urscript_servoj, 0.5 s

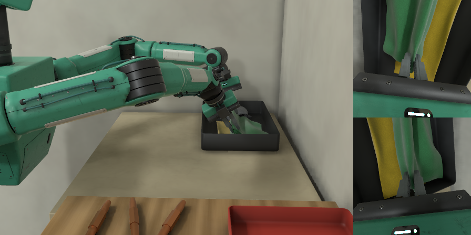R joints 103 -11 -107 62 -95 53 -14, 704 245 866, 49 30 -82, 86 -2 51, 9. L joints 106 56 -106 82 100 -68 -69, 715 412 873, 31 -15 -94, -95 2 -32, 9. Torso joints 456. Base. Camera 581 -1096 1290, -5 96 -28, 100 5 -1
servoj([1.8062, -0.1970, -1.8728, 1.0772, -1.6539, 0.9275, -0.2391]) # right
rq_move(233) # right
servoj([1.8565, 0.9846, -1.8575, 1.4266, 1.7397, -1.1887, -1.1978]) # left
rq_move(235) # left
set_torso([0.456])
set_base([0.000, 0.000, 0.0000])

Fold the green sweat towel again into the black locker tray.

servoj([1.7730, -0.1822, -1.8479, 1.1283, -1.5353, 0.9855, -0.2459]) # right
rq_move(199) # right
servoj([1.8583, 1.0385, -1.9028, 1.5224, 1.7517, -1.2366, -1.1625]) # left
rq_move(200) # left
set_base([0.000, 0.000, 0.0002])
